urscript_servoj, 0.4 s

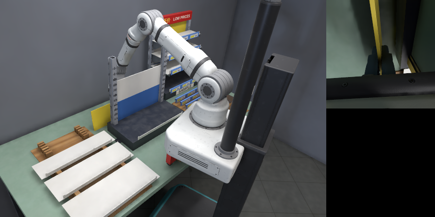R joints 10 61 89 20 38 -104, 623 -50 92, -7 23 -97, -97 22 12, 4. Torso joints 569. Base. Camera -192 884 937, 39 -72 -57, -85 -52 8
servoj([0.1721, 1.0709, 1.5504, 0.3537, 0.6577, -1.8072])
rq_move(247)
set_torso([0.569])
set_base([0.000, 0.000, 0.0000])

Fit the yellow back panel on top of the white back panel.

servoj([0.1870, 0.9531, 1.5589, 0.3294, 0.7355, -1.7966])
rq_move(254)
set_base([0.000, 0.000, 0.0006])
